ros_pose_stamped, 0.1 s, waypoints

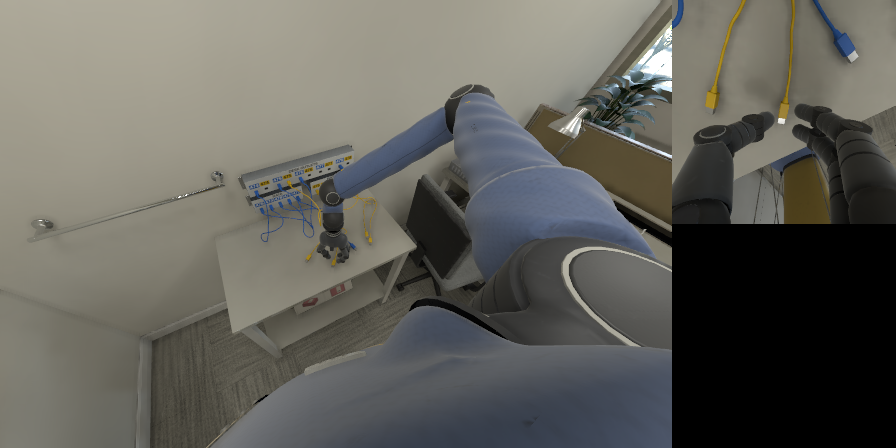R 580 -260 62, 0 0 -100, -57 -82 0, 25, tips 0 -24 177, 15 23 178, -15 23 178. Base. Head -27 51. Camera 124 -42 920, 56 -28 -78, -45 -89 0
pose: {position: {x: 0.5801, y: -0.2603, z: 0.0621}, orientation: {x: -0.955, y: 0.298, z: 0.003, w: 0.001}}
gripper: {position: 0.0246}
thumb: {thumb_x: 0.0000, thumb_y: -0.0243, thumb_z: 0.1770}
index: {index_x: 0.0152, index_y: 0.0229, index_z: 0.1783}
middle: {middle_x: -0.0152, middle_y: 0.0227, middle_z: 0.1781}
base: {forward: 0.0000, left: 0.0000, turn_left: 0.000}
head: {pan: -0.470, tilt: 0.889}

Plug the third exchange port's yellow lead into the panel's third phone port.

pose: {position: {x: 0.5793, y: -0.2602, z: 0.0527}, orientation: {x: -0.954, y: 0.301, z: 0.001, w: -0.001}}
gripper: {position: 0.0197}
thumb: {thumb_x: 0.0000, thumb_y: -0.0203, thumb_z: 0.1750}
index: {index_x: 0.0152, index_y: 0.0199, index_z: 0.1773}
middle: {middle_x: -0.0152, middle_y: 0.0196, middle_z: 0.1771}
base: {forward: 0.0004, left: 0.0001, turn_left: 0.001}
